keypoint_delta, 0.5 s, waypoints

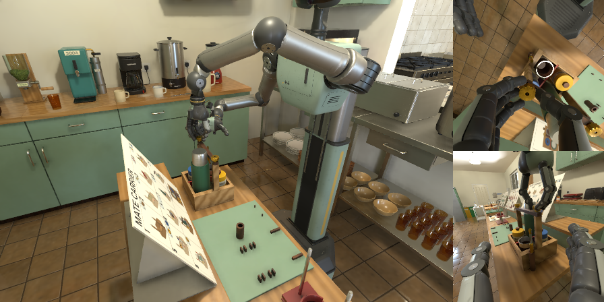R -74 494 1083, -7 3 -100, -100 1 8, 126, tips 0 -75 145, 23 74 147, 0 74 147, -23 74 147. L -115 445 942, 0 100 0, 81 0 -59, 23, tips 0 19 146, 23 -12 145, 0 -22 147, -23 -12 145. Base. Camera 682, 0 48 88, 100 0 0

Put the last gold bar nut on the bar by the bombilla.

R500500500 L498500500463500497538500502t500492497i500500500m500514496r500500500
